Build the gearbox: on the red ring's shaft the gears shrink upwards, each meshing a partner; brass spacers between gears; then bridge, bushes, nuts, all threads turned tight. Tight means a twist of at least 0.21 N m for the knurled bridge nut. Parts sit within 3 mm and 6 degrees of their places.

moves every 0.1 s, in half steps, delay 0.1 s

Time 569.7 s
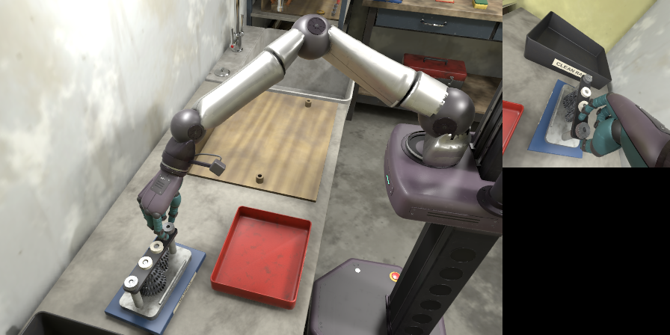C543 R454678392500600500441500419012t499527625i531563625m507545570r490541562l478541556e535599467

Rt505512499i496490498
Rt511513499i493488497
Rt511508500
Rt511507499i495492497
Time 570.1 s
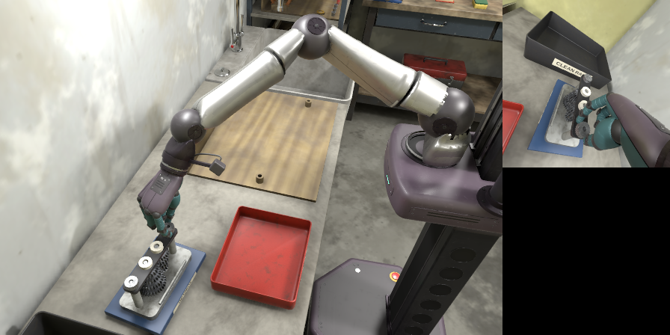C543 R454678392500600500441500419003t500533625i529557625m507545570r490541562l478541556e535599467

Rt511507499i494492497
Rt512508498i494493496
Rt512509498i493492496
Rt513510497i494492496
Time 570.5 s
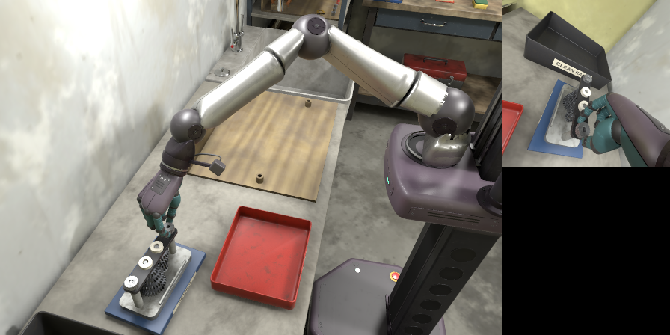C543 R454678392500600500441500419008t504529625i525560625m507545570r490541562l478541556e535599467

Rt513511497i494491496
Rt512513496i495490496
Rt511514496
Rt504500500i497501500
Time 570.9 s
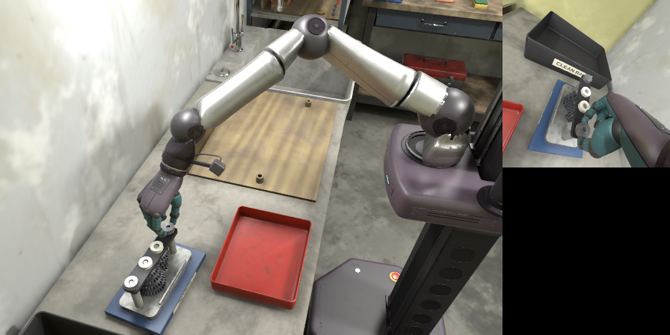C543 R454678392500600500441500419013t513526625i516564625m507545570r490541562l478541556e535599467

Rt502497500i499504500
Rt501496500i499505500
Rt498498500i503503500
Rt491501500i509500500
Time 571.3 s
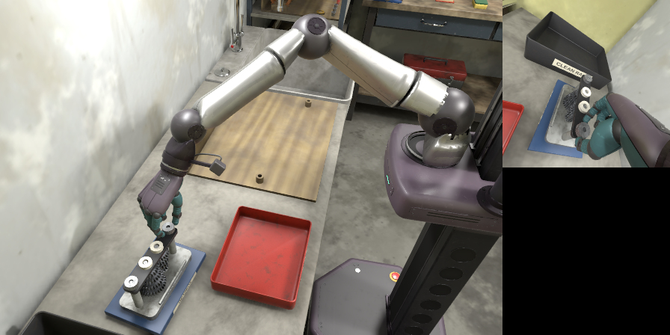C543 R454678392500600500441500419019t514523625i516568625m507545570r490541562l478541556e535599467

Rt486505500i514496500
Rt486508500i513493500
Rt493508500i507492500
Rt502510499i499491498
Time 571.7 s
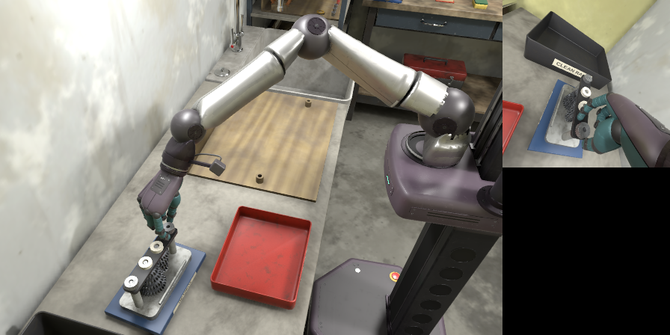C543 R454678392500600500441500419009t498529625i532562625m507545570r490541562l478541556e535599467

Rt509512499i494488497
Rt510512498i493488496
Rt511507500i495492498
Rt511507499i494493497
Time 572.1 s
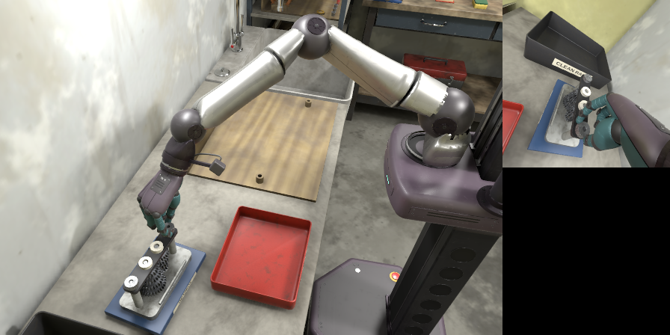C543 R454678392500600500441500419003t500533625i529557625m507545570r490541562l478541556e535599467

Rt512507499i494493497
Rt512509498i493493496
Rt513510497i494492496
Rt513511497i494491496
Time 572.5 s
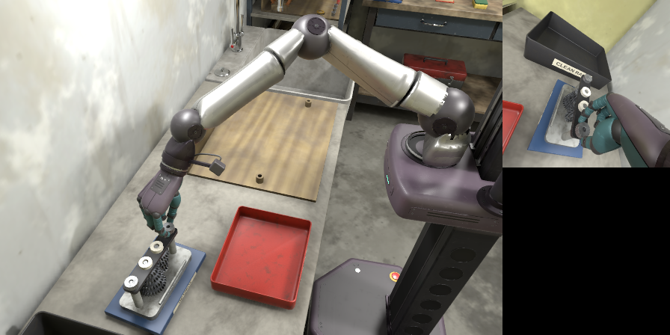C543 R454678392500600500441500419010t506528625i523561625m507545570r490541562l478541556e535599467

Rt512512497i495490497
Rt511513496i496490496
hold
Rt503499500i498503500
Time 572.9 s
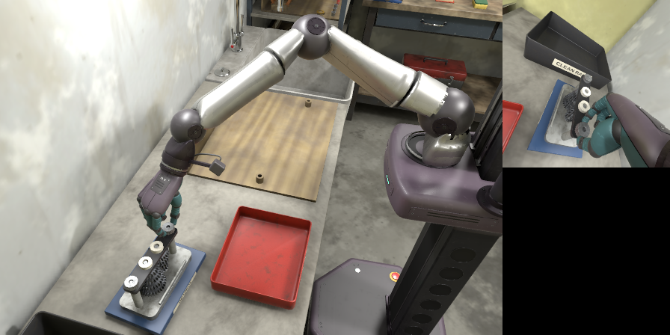C543 R453678392500600500441500419013t514526625i516564625m507545570r490541562l478541556e535599467

Rt501496500i499505500
Rt499496500i501505500
Rt493499500i506502500
Rt487503500i512498500
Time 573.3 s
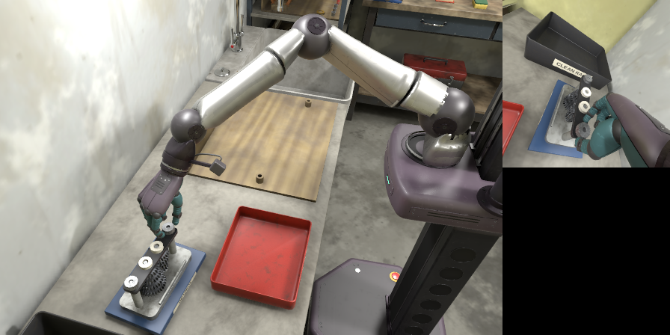C543 R454678392500600500441500419019t512523625i518569625m507545570r490541562l478541556e535599467

Rt485507500i514493500
Rt490508500i510492500
Rt498509499i502491499
Rt507512499i496489498
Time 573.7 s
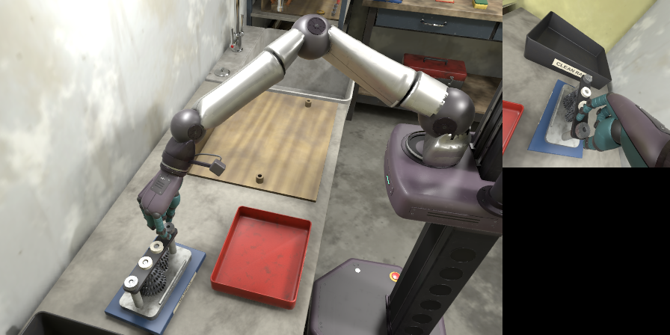C543 R454678392500600500441500419007t498531625i531560625m507545570r490541562l478541556e535599467

Rt510513499i493488497
Rt511508500i494492498
Rt511507499i494492497
Rt512508499i495493497
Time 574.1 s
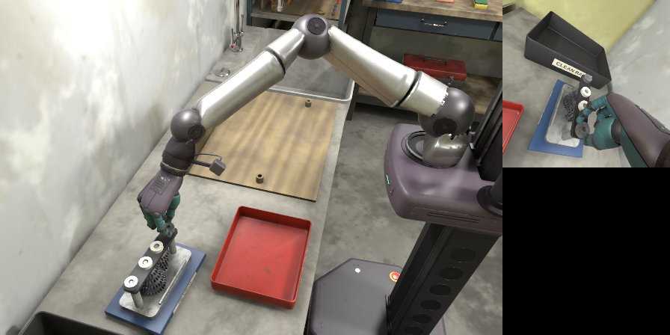C543 R454678392500600500441500419005t501532625i528558625m507545570r490541562l478541556e535599467

Rt512508498i494492496
Rt513509498i494492496
Rt513510497i494492496
Rt512512497i494491496
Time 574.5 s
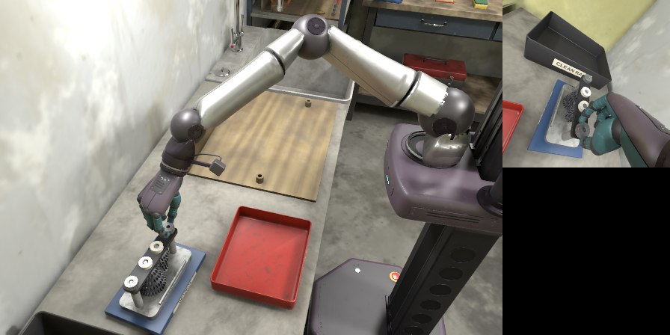C543 R454678392500600500441500419011t507527625i523562625m507545570r490541562l478541556e535599467

Rt512513496i495490496
Ri497489496
Rt504500500i498502500
Rt501497500i499504500
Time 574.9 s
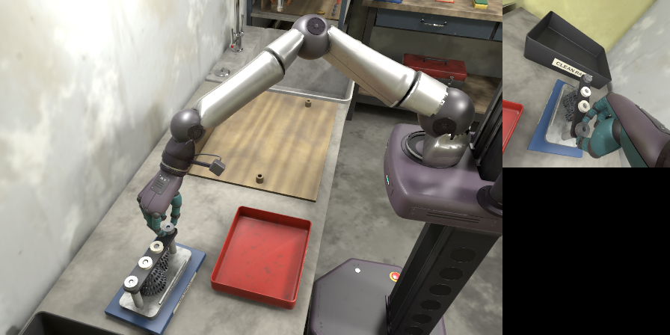C543 R453678392500600500441500419014t514526625i516564625m507545570r490541562l478541556e535599467

Rt501496500i500505500
Rt497498500i504503500
Rt490501500i510500500
Rt485505500i514495500
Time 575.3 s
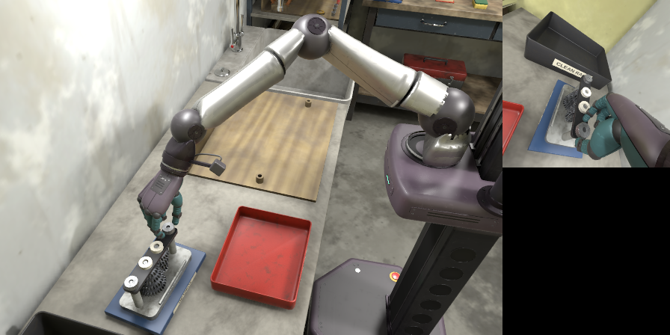C543 R454678392500600500441500419019t510523625i521568625m507545570r490541562l478541556e535599467

Rt486508500i512492500
Rt494509499i505492499
Rt504511499i498490498
Rt509512499i493488497
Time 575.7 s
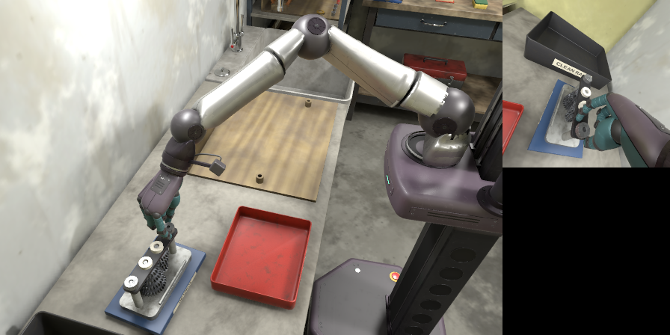C543 R454678392500600500441500419004t499532624i531558624m507545570r490541562l478541556e535599467

Rt512508500
hold
Ri495493497
Rt511508498i494493496
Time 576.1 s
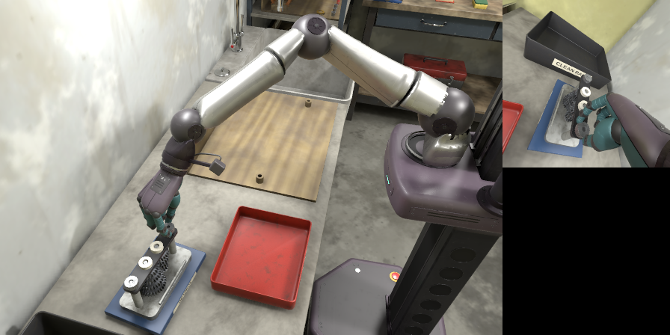C543 R454678392500600500441500419005t502532625i528558625m507545570r490541562l478541556e535599467

Rt512509498i493493496
Rt513509497i493492496
Rt513511497i494491497
Rt512512497i495490497
